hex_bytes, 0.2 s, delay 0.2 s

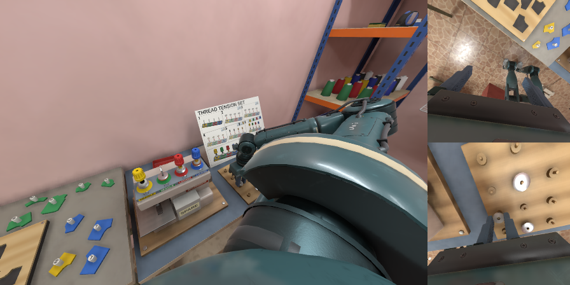R 118 514 394, 0 100 -1, 86 1 52, 23. L -436 228 -158, 0 100 0, 63 0 78, 110. Base. Head -51 37. Camera 1340, 0 60 80, 100 0 0

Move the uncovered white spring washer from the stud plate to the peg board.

80480582C800800800D87800800800800800800000800800800800800
